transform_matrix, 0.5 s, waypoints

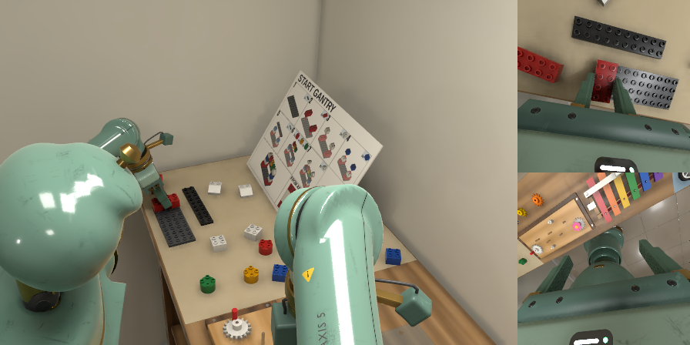R 403 -83 319, 0 0 -100, 0 -100 0, 110. L 194 679 33, 37 11 -92, 29 -96 0, 30. Base. Camera 304 -441 821, 9 84 -54, 99 -10 1
right matrix: 1.000 0.000 -0.002 0.403 0.000 -1.000 0.000 -0.083 -0.002 0.000 -1.000 0.319; gripper: 0.110
left matrix: 0.882 0.291 0.370 0.194 0.271 -0.957 0.108 0.679 0.386 0.005 -0.923 0.033; gripper: 0.030
base: 0.000 0.000 0.000

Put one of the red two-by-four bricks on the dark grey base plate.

right matrix: 1.000 0.000 -0.001 0.403 0.000 -1.000 0.000 -0.084 -0.001 0.000 -1.000 0.319
left matrix: 0.882 0.291 0.370 0.195 0.270 -0.957 0.108 0.679 0.386 0.004 -0.923 0.018; gripper: 0.021
